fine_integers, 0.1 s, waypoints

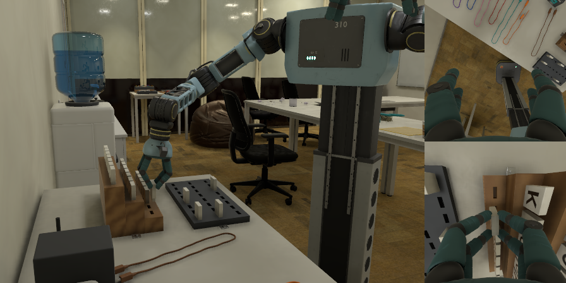R 509 -350 121, 14 -9 -99, 84 -51 17, 6, tips 19 -12 130, 19 11 130, -19 11 131, -19 -12 131. L 503 233 561, 0 0 -100, 0 -100 0, 112, tips 19 66 131, 19 -66 131, -19 -66 131, -19 66 131. Base. Camera 1219 461 468, -76 -62 -20, -64 77 1
50902,-34999,12088,26074,14636,1141,642,1884,-1198,13013,1857,1063,13039,-1857,1063,13072,-1857,-1172,13084,50335,23311,56148,-31408,1,29,11170,1857,6610,13104,1857,-6610,13103,-1857,-6609,13103,-1857,6613,13101,0,0,0

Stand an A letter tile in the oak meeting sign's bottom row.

51646,-35948,10706,26009,14575,1237,0,1877,19,12471,1857,-944,12001,-1857,-1027,11983,-1857,1064,12018,50263,23233,56192,-31415,-3,19,11170,1857,6610,13104,1857,-6610,13103,-1857,-6609,13103,-1857,6613,13102,-35,1,0
